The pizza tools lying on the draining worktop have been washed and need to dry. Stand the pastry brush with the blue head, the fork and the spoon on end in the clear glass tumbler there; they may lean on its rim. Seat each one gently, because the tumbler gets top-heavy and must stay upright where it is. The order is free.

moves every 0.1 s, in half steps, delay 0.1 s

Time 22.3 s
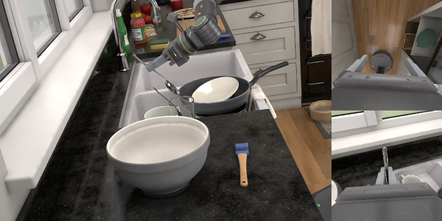C524 R474616588414547519522500598009e531575649 L654612514500600500400500501110e688583574

R521550503
R521552503
R519548502
R519542502
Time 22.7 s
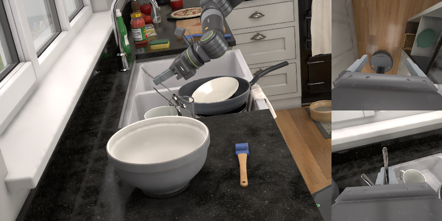C524 R478627588414547520523501597010e537587648 L654612514500600500400500501110e688583574

R516534501
R514528502
R511522504
R508516503
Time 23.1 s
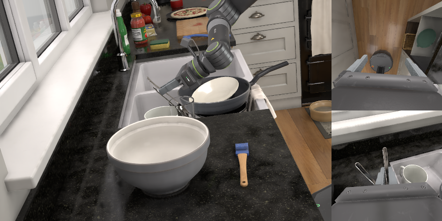C524 R480634587414547520523501597010e540592648 L654612514500600500400500501110e688583574

R505506502
hold
hold
R502496504500500500516
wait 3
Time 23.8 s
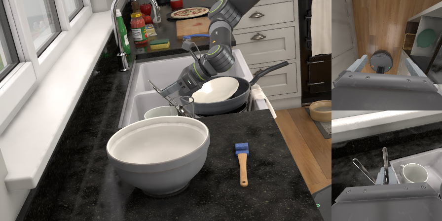C524 R481636587414547520523501597010e541594648 L654612514500600500400500501110e688583574

hold
hold
R505496502
R520486499
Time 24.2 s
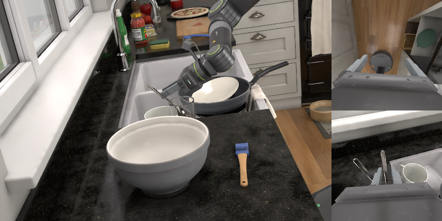C524 R481636587414547520523501597026e541594648 L654612514500600500400500501110e688583574

R535474494498500501500
R550464488493502499500
R563462482486504494503
R570472462467512483500
